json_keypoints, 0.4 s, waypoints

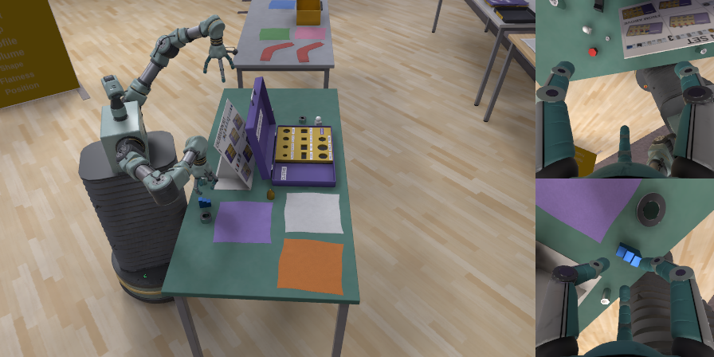R 327 -318 115, 0 0 -100, -98 21 0, 49, tips 0 -33 147, 28 16 146, -28 16 146. L 526 177 411, 0 0 -100, 0 -100 0, 142, tips 0 82 147, 71 -41 147, -71 -41 147. Base. Camera 280 -1727 1354, 18 73 -66, 96 -27 -4
{"right": {"points": [327.1, -318.8, 235.3, 360.6, -325.6, 115.1, 292.8, -311.1, 115.4], "thumb": [0.0, -33.1, 146.8], "index": [28.2, 16.2, 146.5], "middle": [-28.1, 16.2, 146.5]}, "left": {"points": [526.0, 177.3, 531.1, 525.7, 96.4, 411.0, 525.7, 258.5, 411.2], "thumb": [0.0, 82.0, 146.6], "index": [71.1, -41.0, 146.5], "middle": [-71.1, -41.0, 146.5]}, "base": [0.0, 0.0, 0.000]}

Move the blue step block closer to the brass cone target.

{"right": {"points": [328.0, -319.6, 209.3, 362.3, -322.7, 89.2, 293.0, -315.0, 89.4], "thumb": [0.0, -33.3, 146.8], "index": [28.2, 16.9, 147.1], "middle": [-29.1, 17.0, 147.1]}, "left": {"points": [525.4, 177.2, 531.3, 525.3, 96.2, 411.3, 525.3, 258.3, 411.4]}}
